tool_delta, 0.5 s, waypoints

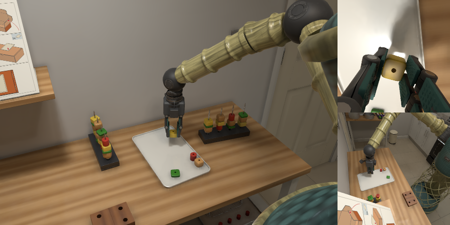R 24 729 968, 0 100 0, 100 0 1, 30. Base. Camera 814, 0 55 83, 100 -1 0

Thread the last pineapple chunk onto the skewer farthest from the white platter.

R526573409500500490498 B500500500
